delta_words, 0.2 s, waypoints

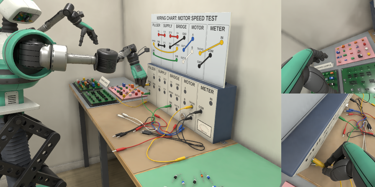R 9 391 1366, 5 91 41, 46 34 -82, 0, tips 14 38 125, 17 53 126, 7 44 72, -10 40 63, -21 39 57. L -321 157 1489, 0 100 0, -70 0 -71, 96, tips 15 12 123, 21 -106 124, 4 -106 125, -13 -107 122, -28 -104 102. Base. Camera 510, 0 31 95, 100 1 0

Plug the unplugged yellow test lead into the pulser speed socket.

R right 7 up 2 away 5 tipaway 0t504532485i506470484m500500497r500500498l501500497 L away 1 B500500500
